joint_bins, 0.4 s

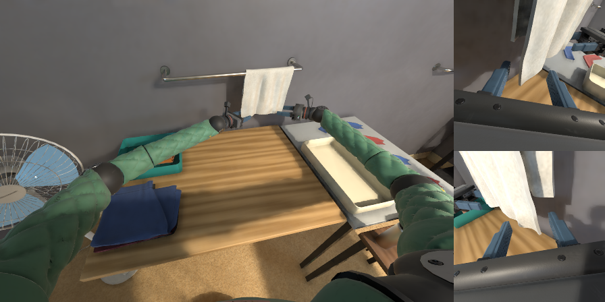R joints 38 53 -33 72 139 -49 -83, 941 -508 984, 61 78 -13, 79 -61 0, 60. L joints 63 11 -77 76 -144 11 26, 939 -289 980, 53 -83 -18, -84 -54 0, 60. Torso joints 730. Base. Camera 146 -24 1494, 71 -15 -69, -21 -98 0

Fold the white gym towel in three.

128 128 128 128 128 128 128 126 127 128 128 129 128 129 128 125 128 128 128 128
